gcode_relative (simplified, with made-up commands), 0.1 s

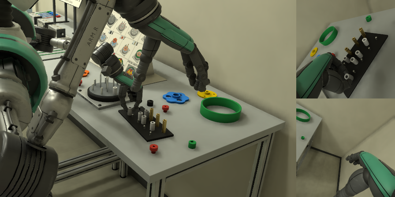R 342 -415 1213, 0 0 -100, 100 0 0, 96, tips 15 -12 123, 21 106 124, 4 106 125, -13 107 122, -28 104 102. L 454 140 884, 0 0 -100, -96 27 0, 5, tips 15 -31 124, 16 -59 126, 6 -44 74, -10 -40 66, -21 -39 60. Base. Camera 88 -1000 1469, 32 85 -41, 94 -32 7

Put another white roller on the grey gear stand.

T2 G91 G1 X0.0 Y0.0 Z0.0 A0.0 B0.0 C0.0 S0.0
T2 M100 (thumb) 0.1 -3.5 -1.2
T2 M100 (index) 0.1 2.6 -1.1
T2 M100 (middle) 0.0 0.1 -1.5
T2 M100 (ring) 0.1 0.1 -1.4
T2 M100 (little) -0.1 0.0 -1.0
